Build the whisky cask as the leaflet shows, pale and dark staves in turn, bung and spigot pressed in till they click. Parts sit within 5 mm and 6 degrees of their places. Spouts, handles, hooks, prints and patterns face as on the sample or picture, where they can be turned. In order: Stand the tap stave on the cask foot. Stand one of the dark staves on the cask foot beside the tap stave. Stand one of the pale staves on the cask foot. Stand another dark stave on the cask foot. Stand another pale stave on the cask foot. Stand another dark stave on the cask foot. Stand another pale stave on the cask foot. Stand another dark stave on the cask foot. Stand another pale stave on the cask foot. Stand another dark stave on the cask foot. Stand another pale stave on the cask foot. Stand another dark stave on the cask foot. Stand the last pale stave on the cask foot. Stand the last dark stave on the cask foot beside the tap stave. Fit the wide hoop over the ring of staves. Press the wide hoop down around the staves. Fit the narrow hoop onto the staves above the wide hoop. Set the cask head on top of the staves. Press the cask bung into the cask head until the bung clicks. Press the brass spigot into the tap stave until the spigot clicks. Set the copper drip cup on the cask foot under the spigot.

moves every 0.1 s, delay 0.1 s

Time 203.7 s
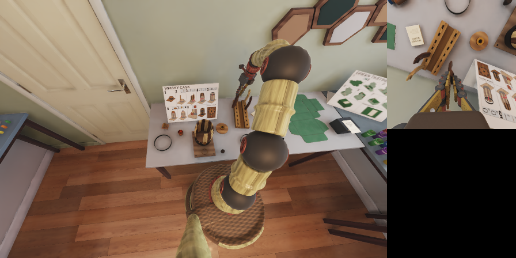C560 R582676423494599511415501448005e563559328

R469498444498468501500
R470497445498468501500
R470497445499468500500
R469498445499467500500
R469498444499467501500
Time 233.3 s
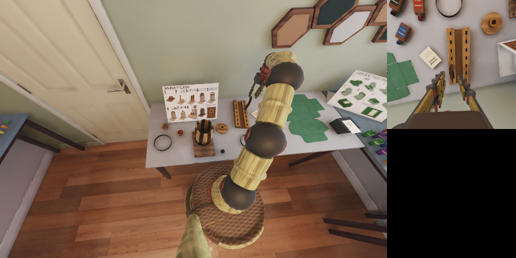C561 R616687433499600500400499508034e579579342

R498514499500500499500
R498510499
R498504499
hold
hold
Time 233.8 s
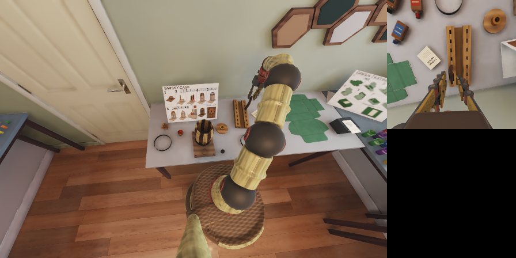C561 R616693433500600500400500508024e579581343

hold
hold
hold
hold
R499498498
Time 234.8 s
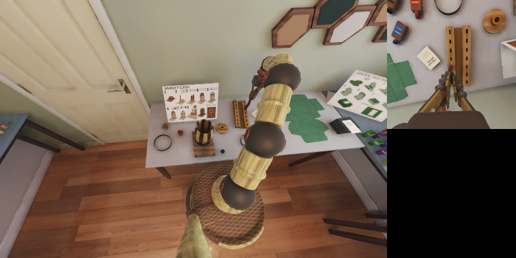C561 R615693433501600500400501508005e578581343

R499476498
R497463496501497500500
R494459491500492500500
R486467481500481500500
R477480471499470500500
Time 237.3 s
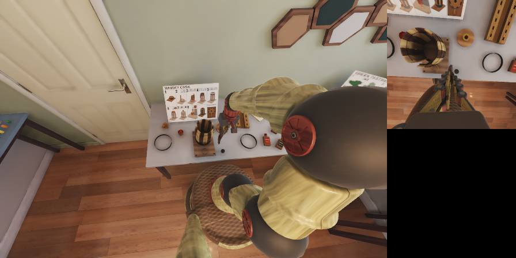C560 R544676342501600501596499528005e544536267

R456498476498455501500e502501485
R449498490499459501500e501499501
R448499502499464501500e497500515
R452499508499470502500e494500521
R464501513499478502500e491501524
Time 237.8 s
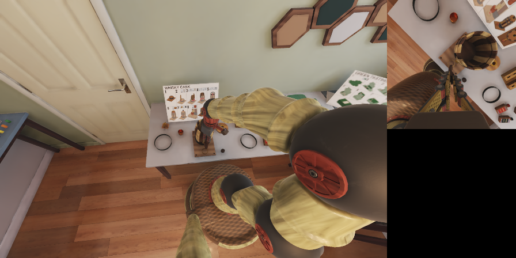C560 R520676335502600500552499585005e544536261

R477502516500485502500e490502524
R491502514500492501500e493502518
R499501510500497501500e496502512
hold
hold
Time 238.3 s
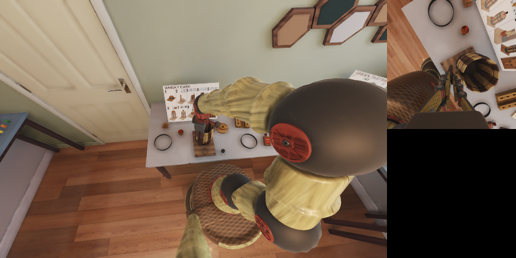C560 R512677341500600500535500594005e541536270

R501498500501500500500
hold
hold
hold
hold
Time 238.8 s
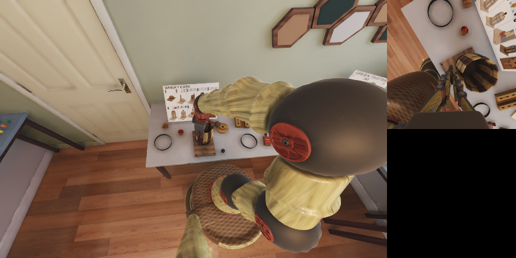C560 R512677341500600500535500594005e541536270

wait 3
R503499500
hold
R503499499
hold
hold
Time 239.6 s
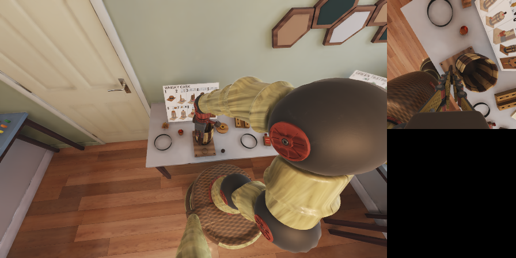C560 R513677341500600500535500594005e541536270

R504499507
R508501514499500500500
R510502518498500501500
R509503516
R506503509
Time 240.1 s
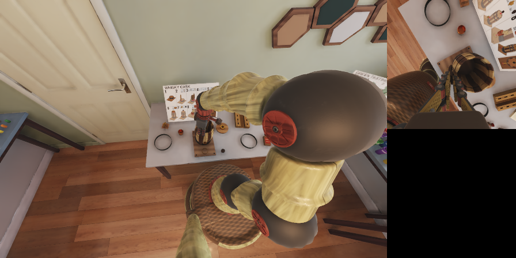C560 R515678346500600499535502594005e540537275

R503505502
R501505498
R501504499
R501502500
hold
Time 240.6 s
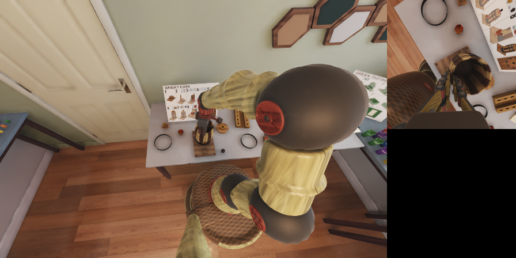C560 R516680348499600499535501594005e539538278

hold
R502507498
R503513497
R503519496499500499500
R503525495
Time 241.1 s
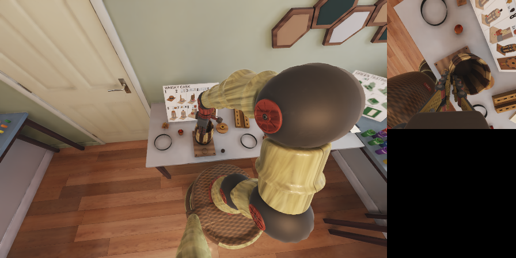C560 R516681349499600499535501594005e539538280

R503527495
R504528494
hold
hold
hold
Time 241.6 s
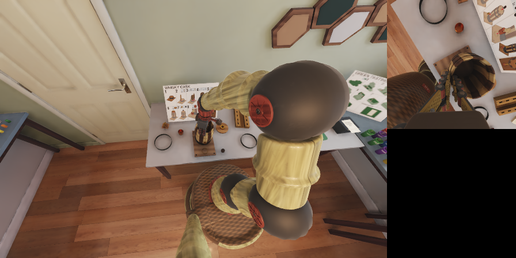C560 R516685349499600499535501594005e538539283

R503518496
R503522496
R503521496498499499500
hold
hold
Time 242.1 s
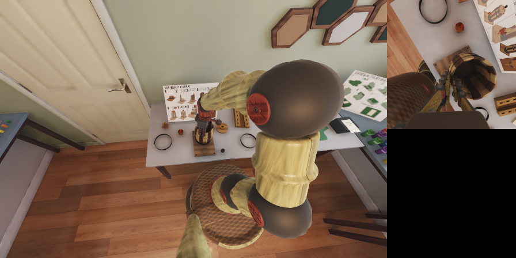C560 R516686350499600499534501594005e537540285

R503519496
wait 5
R502512497499500500528
R502506498
R501502499499501500500
R501499499
R501498499500500500500
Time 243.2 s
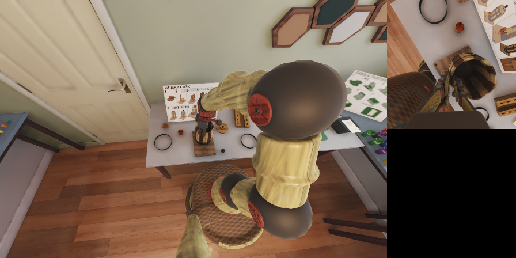C560 R516686349499600498535502594011e538540283

hold
hold
hold
R501499499
hold
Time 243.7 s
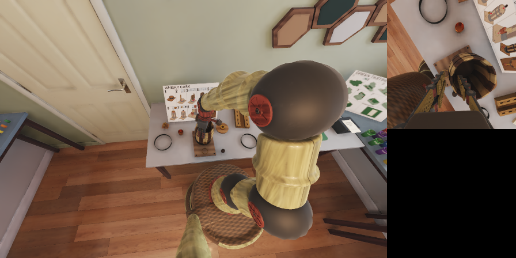C560 R516686348499600498535502594034e538539282

hold
R496492500500502500540
R489486502500503500540
R476485505501506500540
R464491506500509500540
R454495508500512500540
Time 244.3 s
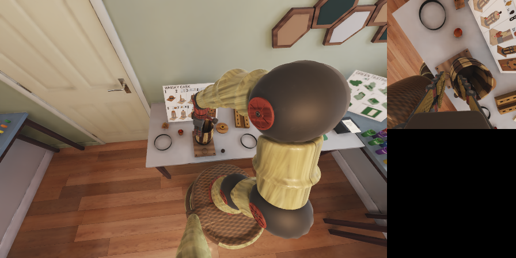C560 R508681350500600499541501591036e537539281

R445498512501513501540
R439505510500513501540
R440508510500514501540
R444515509500514502540
R449524508500514502540
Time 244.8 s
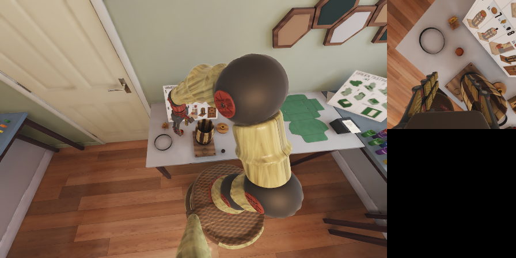C560 R481683355501600499562500579078e526542290

R453533508500513502540
R455538508501512501540
R457541507501511501500
R457541507501511501500
R458540507501511502500
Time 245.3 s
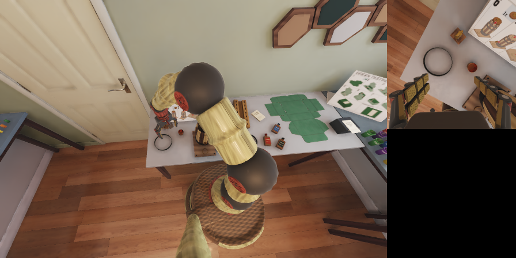C560 R456701359501600499577500563122e506555304

R460539507501510502500
R465539506500509501500
R471539505500508501500
R483536503
R495530501
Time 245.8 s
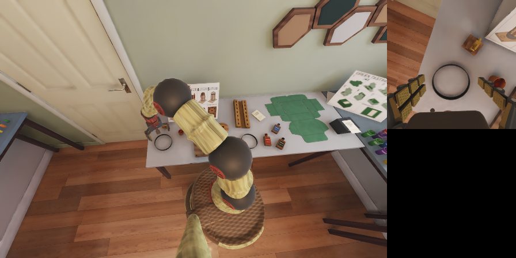C560 R438722362501600499587499549131e489572314

R502519500501500502500
R503509499
R502502499
hold
hold
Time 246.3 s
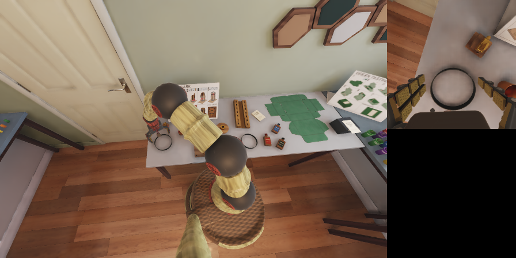C560 R437730362500600500587500549131e486579317

hold
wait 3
R502507499
R502515498
R504520495
R504515495
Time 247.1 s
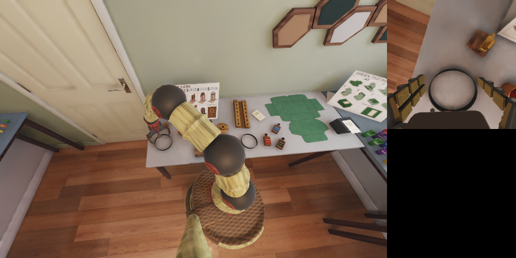C560 R438734362500600499587500549131e485581318

R505508493
R505501493
R504498495
hold
hold
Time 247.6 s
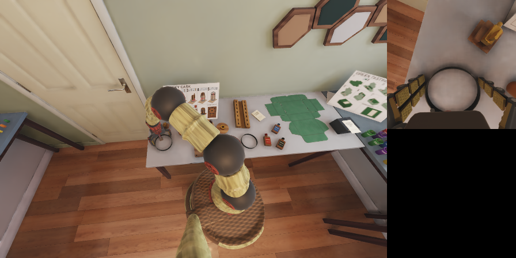C560 R439738359500600500587500549131e484583318

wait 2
R501498500500500500494
R501498499
R502498499
hold
R501498499500500500490
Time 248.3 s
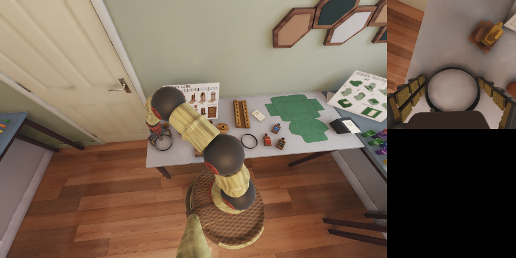C560 R439738359500600500587500549131e484583318

R501498499
hold
hold
hold
hold
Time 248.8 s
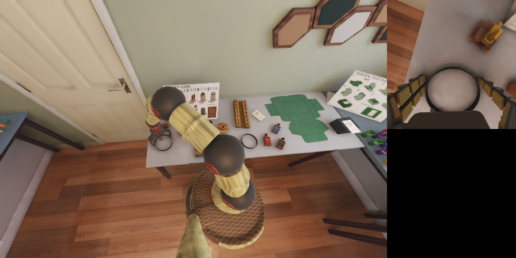C560 R439738359500600500587500549130e484583318

R501498499
hold
R502498498
hold
hold
R501497499
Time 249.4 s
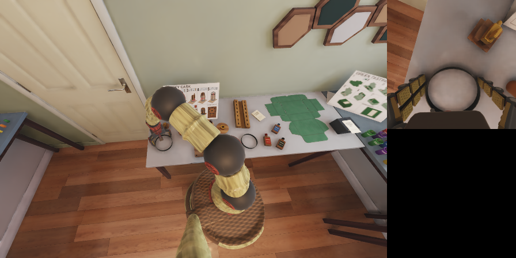C560 R440738359500600500587500549129e484582318

hold
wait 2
R501488500
R501476500
R503459500
R507448499
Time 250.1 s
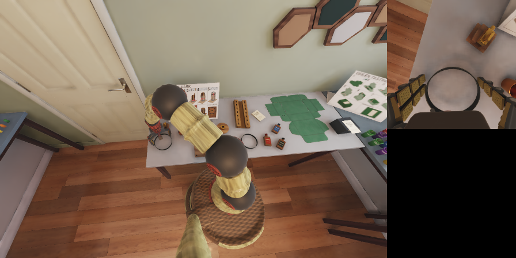C560 R440732359500600500587500549129e486579316

R518442501
R530444503
R540449504
R544451504
R546453504
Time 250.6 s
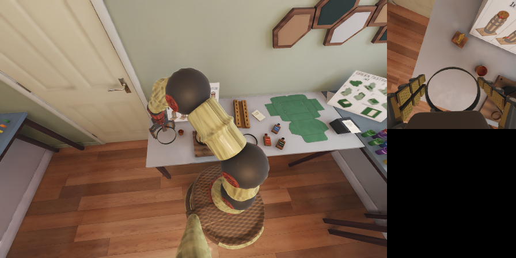C560 R452705360499600500587501549129e500560308

R546453504
R547455504
R550458504
R555468505
R560478506
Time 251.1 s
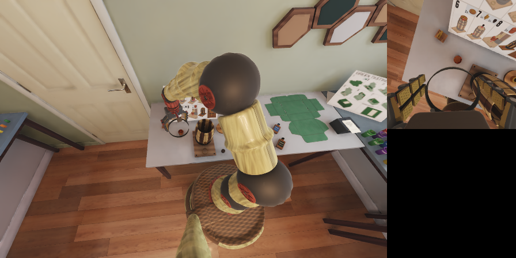C560 R476683363499600500587501550129e519546298

R564488506
R565493505
R560496504
R553497504
R542502503
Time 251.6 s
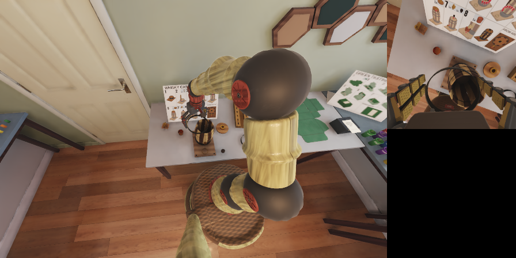C560 R506678366498600500587502549129e533541291

R531507502
R518508501
R507506501
R502503499
hold
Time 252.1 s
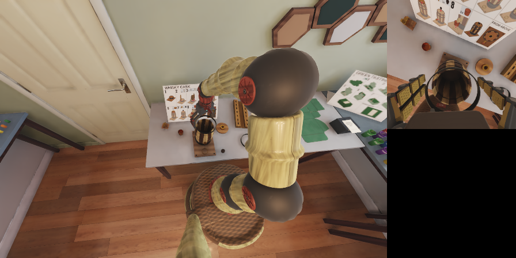C560 R517682367500600500587500549129e536541293

hold
hold
hold
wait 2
R501505500
R500512500
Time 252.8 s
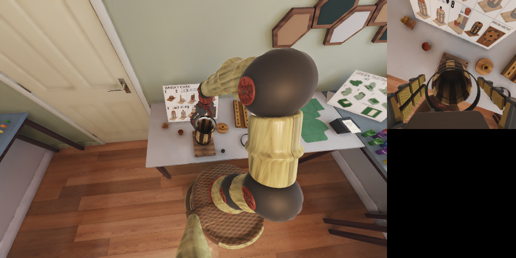C560 R517682367500600500587500549129e536541293

R500517500
R500517500
R500517500
R500517499
R500515499
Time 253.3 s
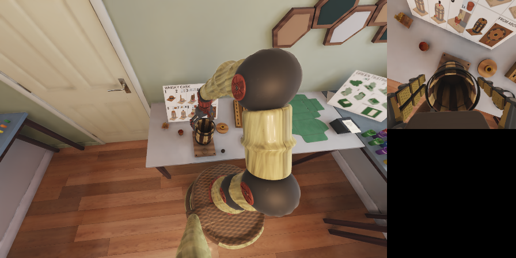C560 R517691367500600500587500549129e535545299

R501512499
R501509499
R501506499
hold
R501502499500500500504
